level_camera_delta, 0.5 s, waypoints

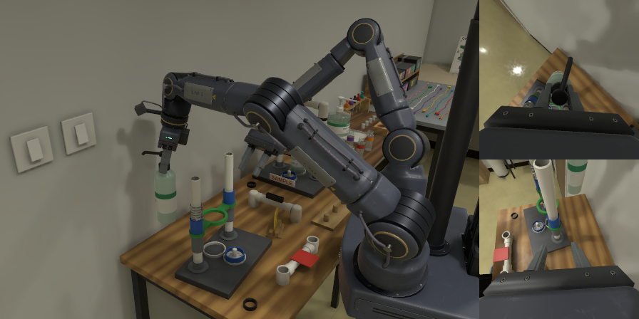R 38 581 1165, -46 74 -49, -73 0 69, 48. L -194 502 1022, -24 97 0, -2 0 100, 29. Base. Camera 791, 1 43 90, 100 -1 0

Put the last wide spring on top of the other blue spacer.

R606531600502541496500 L541461495499416500488 B500500500
